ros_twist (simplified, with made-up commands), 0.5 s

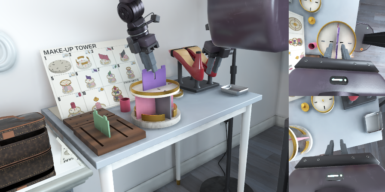R 387 -157 151, 35 -3 -94, -8 -100 0, 21. L 422 102 197, 3 -32 -95, -100 -9 0, 28. Base. Camera -330 567 389, 82 -47 -32, -51 -86 -6

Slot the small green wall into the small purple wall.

right_twist: {linear: {x: 0.000, y: 0.000, z: 0.000}, angular: {x: 0.00, y: 0.00, z: 0.00}}
right_gripper: {position: 0.021}
left_twist: {linear: {x: 0.001, y: 0.127, z: 0.081}, angular: {x: 0.01, y: 0.01, z: 0.77}}
left_gripper: {position: 0.028}
cmd_vel: {linear: {x: 0.000, y: 0.000}, angular: {z: 0.000}}
